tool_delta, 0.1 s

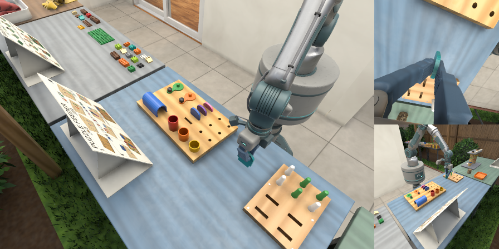R 205 604 361, 2 100 -1, 74 -1 67, 7. Base. Camera 729, 1 78 63, 100 -1 0

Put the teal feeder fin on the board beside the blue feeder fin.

R563502497500501501497 B500500500
